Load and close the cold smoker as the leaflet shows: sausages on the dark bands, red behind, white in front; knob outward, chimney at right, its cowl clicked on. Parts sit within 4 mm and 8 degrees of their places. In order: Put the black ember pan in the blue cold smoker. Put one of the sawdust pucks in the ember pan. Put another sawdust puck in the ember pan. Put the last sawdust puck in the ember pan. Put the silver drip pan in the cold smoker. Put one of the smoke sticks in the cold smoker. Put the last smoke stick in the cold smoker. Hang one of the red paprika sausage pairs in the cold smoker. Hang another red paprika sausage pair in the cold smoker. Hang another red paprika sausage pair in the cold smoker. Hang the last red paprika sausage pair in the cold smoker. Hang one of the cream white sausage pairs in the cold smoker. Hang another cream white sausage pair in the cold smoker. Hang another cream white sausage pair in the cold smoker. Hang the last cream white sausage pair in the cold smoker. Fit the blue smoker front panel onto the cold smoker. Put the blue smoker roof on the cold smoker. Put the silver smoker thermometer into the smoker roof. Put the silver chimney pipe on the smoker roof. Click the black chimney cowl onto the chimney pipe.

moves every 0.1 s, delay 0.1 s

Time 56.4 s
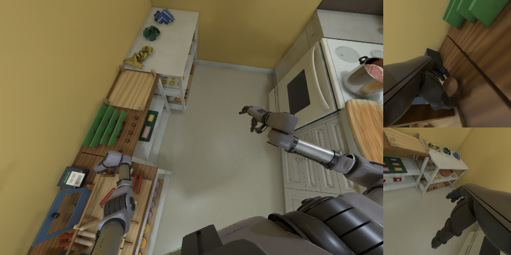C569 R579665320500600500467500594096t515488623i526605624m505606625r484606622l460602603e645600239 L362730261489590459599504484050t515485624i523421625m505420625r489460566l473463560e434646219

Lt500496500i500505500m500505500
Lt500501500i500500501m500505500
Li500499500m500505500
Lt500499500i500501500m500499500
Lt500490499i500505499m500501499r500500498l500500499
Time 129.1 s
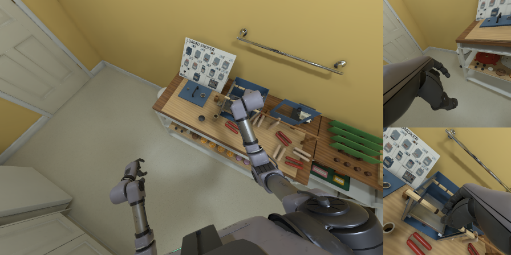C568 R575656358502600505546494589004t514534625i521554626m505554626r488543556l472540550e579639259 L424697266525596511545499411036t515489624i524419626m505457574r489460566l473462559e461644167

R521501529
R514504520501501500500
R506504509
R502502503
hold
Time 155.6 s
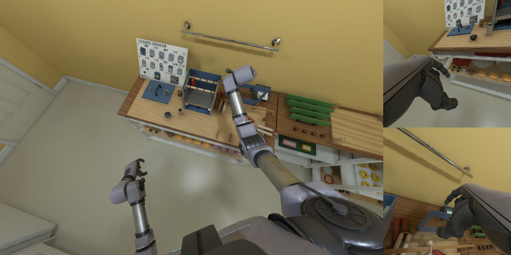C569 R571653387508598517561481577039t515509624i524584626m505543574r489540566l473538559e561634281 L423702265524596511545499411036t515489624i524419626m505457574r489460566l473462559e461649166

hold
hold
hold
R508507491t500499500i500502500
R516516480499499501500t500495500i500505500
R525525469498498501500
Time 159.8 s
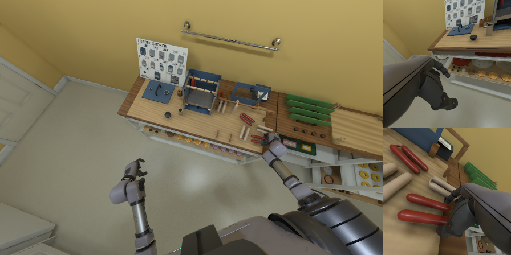C569 R630727314501600501552498585035t515512625i524581626m505544573r489540565l473538559e611635223 L424703265525596511545499411036t515489624i524419626m505457574r489460566l473462559e460649166

Rt500498500i500498500m500500501
Rt500503499i499493499m500500498r500500498l500500498
Rm500500497r500500497
Rt500504500m500500497r500500497l500500497
Rt500505500i500496500m500500497r500500497
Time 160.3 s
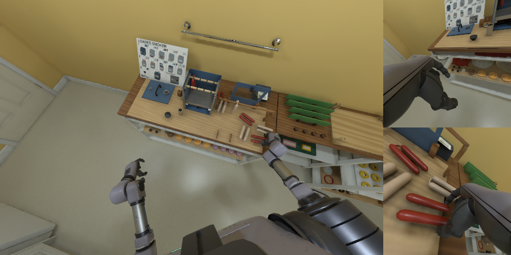C569 R630727313501600501552498585035t515511624i523579625m505544571r489540563l473538557e611635223 L424703265525596511545499411036t515489624i524419626m505457574r489460566l473462559e460649166

Rm500500497r500501498l500501498
Rr500501498
hold
hold
R498492501
R496484501
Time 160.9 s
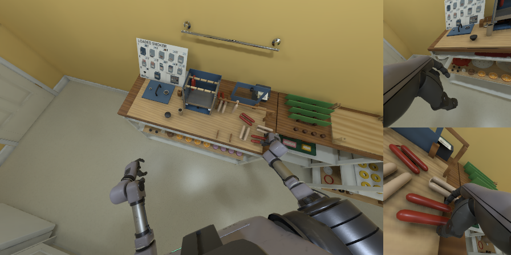C569 R630726314501600501552498585035t515511624i523579626m505544569r488541561l473539556e612635223 L424702265525596511545499411036t515489624i524419626m505457574r489460566l473462559e460649166

R495484501501501496500
R494487500502502492500
R490485501502502488500
R489481501503502484500
R488479502503502483500
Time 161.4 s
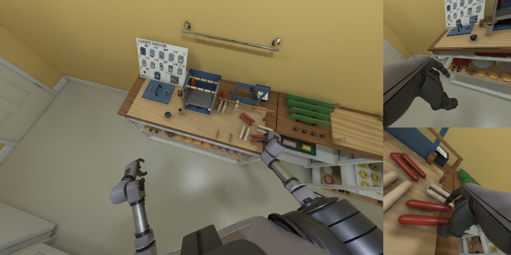C569 R627717314518598505553486584035t514511624i523579626m505544569r488541561l473539556e611635219 L424702265525596511545499411036t515489624i524419626m505457574r489460566l473462559e460649166

R487479501503502483500
R488479502504502482500
R489480501504502483500
R491475501502502486500
R493469501501501491500t502505500i500495500l500500499
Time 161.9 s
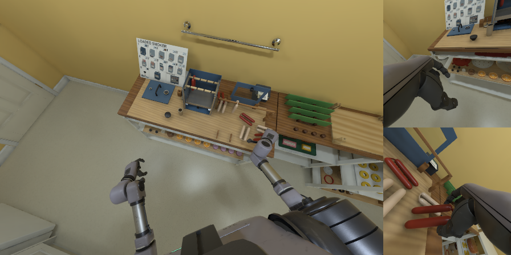C569 R622705315547588509549466580034t514512624i523578626m505544569r488541561l473539556e603640216 L424702264525596511545499411036t515489624i524419626m505457574r489460566l473462559e460649166

R497462501501500495500
R500461500
R500466500
R500477500t500506500
R500487500
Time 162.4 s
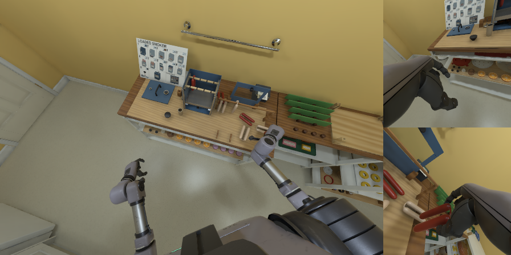C569 R621688315550586510548463580034t516512624i523578626m505544569r488541561l473538555e609636215 L424703265525596511545499411036t515489624i524419626m505457574r489460566l473462559e460649166

hold
hold
hold
B502503505
B507509519
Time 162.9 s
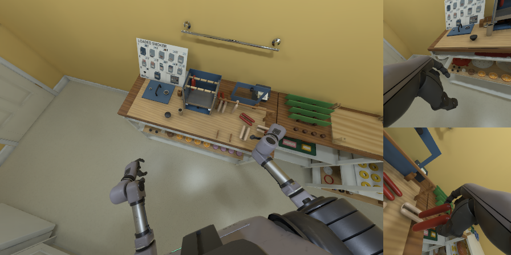C569 R621686315550586510547463580033t515512625i523578626m505544569r488541561l473538555e611634215 L424703264525596511546499411036t515489624i524419626m505457574r489460566l473462559e460649166

R498500501 B514516537
B519523552
B521525557
B519523551
B513517537
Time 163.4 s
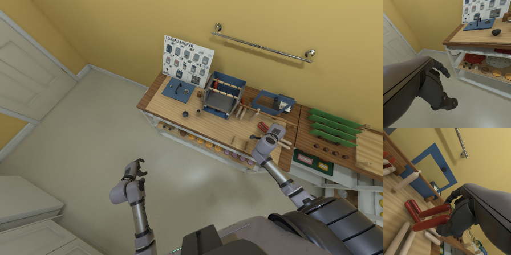C569 R616685317550586511545463581033t515512625i523578626m505544569r488541561l473538555e610634217 L421701260524596512548499412036t515489624i524419626m505457574r489460566l473462559e461648163

B506508519
Rt500505499i500496499
hold
hold
hold
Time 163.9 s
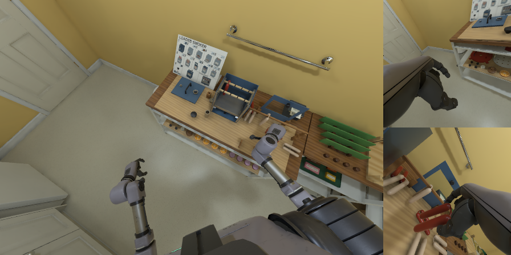C569 R624681313550586509548463580033t515512624i523578626m505544569r488541561l473538555e614630213 L427698263525596511545499411036t515489624i524419626m505457574r489460566l473462559e463645165

hold
hold
R496488509t500506500i499494499
R492474518499501499500t500507500i499493499m500500498r500500499l500500499
R488462527t501508500i500492499m500500497r500501498l500501499
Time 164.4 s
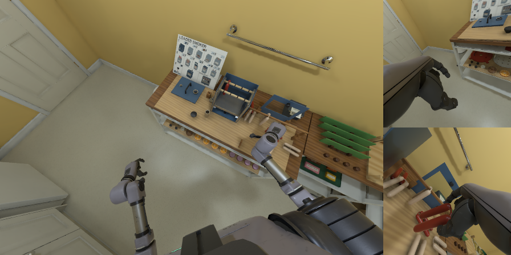C569 R622676317551586509548463580033t514512624i523577625m505544568r488541560l473539554e614631217 L427698263525596511545499411036t515489624i524419626m505457574r489460566l473462559e463645165

R485456532499502499500t501509500r500501498l500501498
R484452535499502498500m500501498r500501498
R484451535499502498500
R484451534499502498500
R484451535
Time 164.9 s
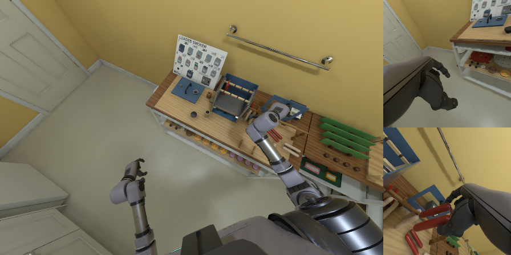C569 R614651335553584506549463579033t514513625i523577625m505545565r488542558l472539552e605636238 L427698263525596511545499411036t515489624i524419626m505457574r489460566l473462559e463645165

R483451537499501498500
R482454538499502498500
R480462542499502498500
R478470547499502497500
R477487551499502497500
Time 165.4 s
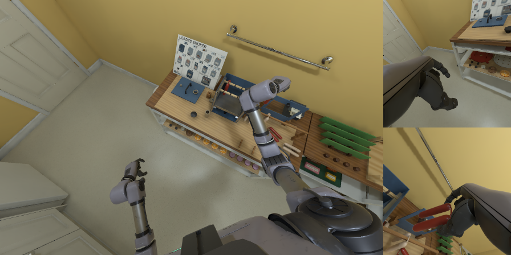C569 R604629357556583502551464578033t514513625i523577625m505545565r488542558l472539552e582635267 L427698263525596511545499411036t515489624i524419626m505457574r489460566l473462559e463645165

R476504552499502497500
R477519547499502497500
R481527539
R488526526500500499500
R493519516t502508499
